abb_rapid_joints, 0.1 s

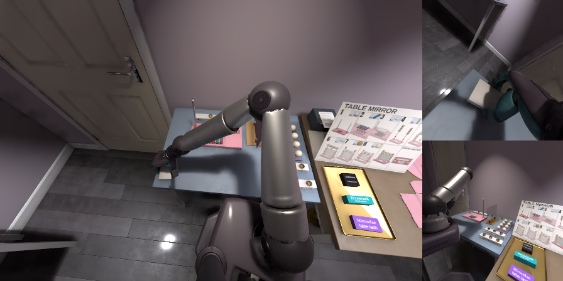R joints -30 58 46 103 -37 10 -25, 187 492 25, 0 0 -100, -38 92 0, 54, tips 15 11 124, 24 80 125, 7 80 125, -9 40 63, -21 39 58. Torso joints 634. Base. Camera 6 181 744, 49 19 -85, 36 -93 0
MoveAbsJ [-30.2,57.8,46.1,103.2,-37.1,9.8,-24.9], vmax, fine, tool0;
g_MoveTo 54.4;
Set_thumb [15.1,10.9,124.2];
Set_index [23.7,80.4,125.0];
Set_middle [6.5,80.4,124.9];
Set_ring [-9.5,40.3,63.4];
Set_little [-21.2,38.8,57.8];
Set_torso [633.6];
Set_base [0.0,0.0,0.0];

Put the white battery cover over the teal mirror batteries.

MoveAbsJ [-29.8,49.6,44.2,106.9,-33.4,8.0,-19.1], vmax, fine, tool0;
g_MoveTo 39.4;
Set_thumb [17.1,44.9,117.2];
Set_index [22.7,63.4,123.0];
Set_middle [5.5,63.4,120.9];
Set_ring [-9.5,40.3,60.4];
Set_little [-20.4,39.8,55.5];
